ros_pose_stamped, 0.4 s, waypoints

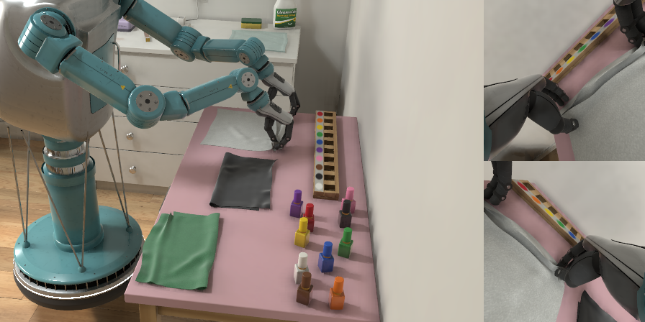R 695 -91 775, 1 0 -100, 100 1 1, 0, tips 18 41 122, 21 53 125, 4 44 124. L 688 100 778, 0 0 -100, -100 -1 0, 42, tips 15 -18 124, 21 -75 126, 4 -75 126. Base. Camera 761 -1538 1560, -10 86 -51, 99 13 3
right_pose: {position: {x: 0.6952, y: -0.0907, z: 0.7753}, orientation: {x: 0.704, y: 0.710, z: 0.003, w: 0.005}}
right_gripper: {position: 0.0000}
right_thumb: {thumb_x: 0.0179, thumb_y: 0.0406, thumb_z: 0.1221}
right_index: {index_x: 0.0212, index_y: 0.0533, index_z: 0.1247}
right_middle: {middle_x: 0.0040, middle_y: 0.0441, middle_z: 0.1241}
left_pose: {position: {x: 0.6882, y: 0.1004, z: 0.7783}, orientation: {x: 0.712, y: -0.702, z: 0.001, w: 0.001}}
left_gripper: {position: 0.0419}
left_thumb: {thumb_x: 0.0150, thumb_y: -0.0183, thumb_z: 0.1243}
left_index: {index_x: 0.0211, index_y: -0.0755, index_z: 0.1257}
left_middle: {middle_x: 0.0042, middle_y: -0.0751, middle_z: 0.1255}
base: {forward: 0.0000, left: 0.0000, turn_left: 0.000}

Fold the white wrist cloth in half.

right_pose: {position: {x: 0.6951, y: -0.0906, z: 0.7739}, orientation: {x: 0.704, y: 0.710, z: 0.002, w: 0.004}}
right_thumb: {thumb_x: 0.0203, thumb_y: 0.0718, thumb_z: 0.1049}
right_index: {index_x: 0.0191, index_y: 0.0304, index_z: 0.1124}
right_middle: {middle_x: 0.0052, middle_y: 0.0340, middle_z: 0.1174}
left_pose: {position: {x: 0.6880, y: 0.1007, z: 0.7740}, orientation: {x: 0.712, y: -0.702, z: 0.001, w: 0.000}}
left_gripper: {position: 0.0417}
left_thumb: {thumb_x: 0.0149, thumb_y: -0.0189, thumb_z: 0.1250}
left_index: {index_x: 0.0210, index_y: -0.0755, index_z: 0.1256}
left_middle: {middle_x: 0.0046, middle_y: -0.0749, middle_z: 0.1251}
